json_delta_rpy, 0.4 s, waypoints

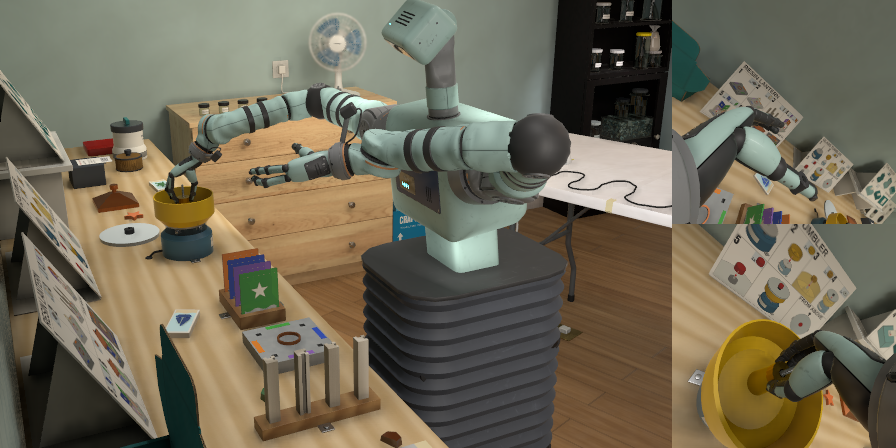R 460 -590 152, -1 1 -100, 96 -29 -1, 23, tips 12 23 104, 19 57 105, 3 59 105. L 432 83 414, 28 -96 -5, -90 -28 33, 81, tips 13 10 103, 18 -89 104, 3 -89 105. Base. Camera 874 1371 783, -37 -86 -34, -92 40 -2

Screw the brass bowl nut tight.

{"right": {"position": {"x": -0.2, "y": -1.0, "z": 0.3}, "rotation": {"roll": -0.4, "pitch": -0.4, "yaw": -49.6}, "grip": 0.11, "thumb": {"thumb_x": 1.7, "thumb_y": 19.2, "thumb_z": -6.7}, "index": {"index_x": -1.1, "index_y": -13.0, "index_z": -4.0}, "middle": {"middle_x": 0.3, "middle_y": -5.8, "middle_z": -1.8}}, "left": {"position": {"x": 0.2, "y": -1.0, "z": -0.3}, "rotation": {"roll": -0.1, "pitch": -0.1, "yaw": 0.1}}, "base": {"forward": 0.1, "left": -0.4, "turn_left": 0.0}}
